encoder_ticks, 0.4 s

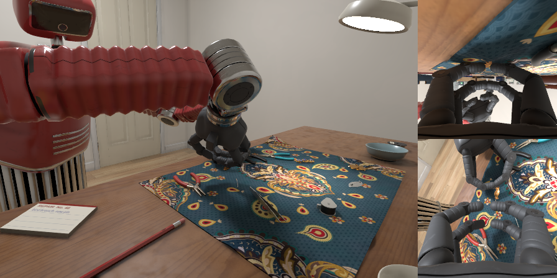R joints 109 58 -87 81 -48 78 -136, 614 -263 61, -2 70 -71, 91 -28 -31, 10, tips 19 -13 131, 18 13 131, -18 12 131, -18 -12 131. L joints 86 1 -57 63 -90 67 46, 647 -197 18, -3 -80 -60, 100 -4 0, 7, tips 18 12 130, 18 -11 131, -18 -5 131, -18 6 131. Torso joints 186. Camera 594 -757 222, 0 97 -25, 100 1 2
3284,2711,1054,2972,1505,2939,505,10,19,-13,131,18,13,131,-18,12,131,-18,-12,131,3022,2054,1404,2762,1022,2805,2569,7,18,12,130,18,-11,131,-18,-5,131,-18,6,131,186

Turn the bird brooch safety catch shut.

3242,2720,1083,2952,1572,2927,454,10,19,-13,130,18,12,131,-18,12,131,-18,-12,131,3021,2054,1404,2761,1022,2805,2568,0,18,6,127,18,-3,126,-18,4,126,-18,-5,125,186
